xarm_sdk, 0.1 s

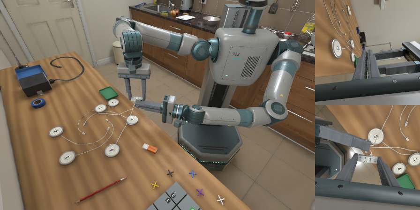R 401 -556 106, -1 0 -100, 0 -100 0, 54. L 440 -545 97, -17 -98 0, 0 0 100, 4. Camera 974 -422 574, -75 -5 -66, -8 100 1
right.set_servo_cartesian([401.4, -556.2, 105.6, -179.9, 0.8, 0.2])
right.set_gripper_position(361)
left.set_servo_cartesian([440.3, -544.9, 96.7, 90.0, 0.1, -10.0])
left.set_gripper_position(28)

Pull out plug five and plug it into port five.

right.set_servo_cartesian([406.2, -555.7, 106.5, -179.8, 0.2, 0.6])
right.set_gripper_position(295)
left.set_servo_cartesian([440.1, -544.8, 96.8, 90.0, 0.0, -10.1])
left.set_gripper_position(0)
